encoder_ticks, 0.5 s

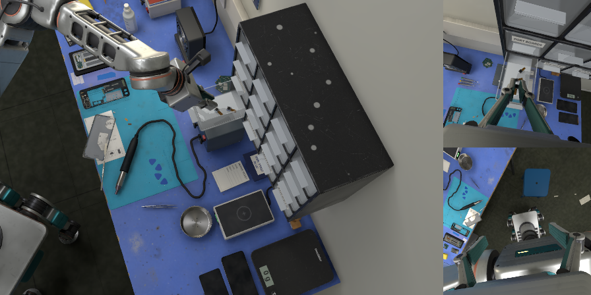R joints 153 0 -81 76 -90 136 -142, 337 59 498, 0 0 -100, 0 -100 0, 144. L joints -19 132 35 78 -109 95 31, 662 586 379, 35 35 -87, 71 -71 0, 11. Torso joints 199. Camera 842 144 1339, -10 33 -94, 91 40 5
3783,2044,1130,2908,1019,3592,427,144,1826,3554,2450,2937,813,3125,2404,11,199

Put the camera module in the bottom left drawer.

3784,2043,1129,2907,1019,3593,426,144,1797,3522,2445,2981,794,3071,2463,9,199
